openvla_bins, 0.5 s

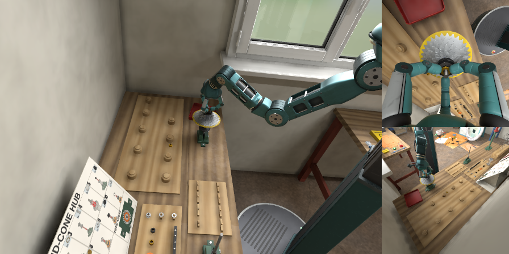R 83 -84 1204, -11 75 66, 49 62 -62, 20, tips 0 -18 137, 16 9 136, -16 9 136. Base. Camera 914, 11 -74 -66

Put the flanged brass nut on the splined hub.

130 117 118 128 126 126 47 128 126 128 129 128 128 127 128 128 128 128 128
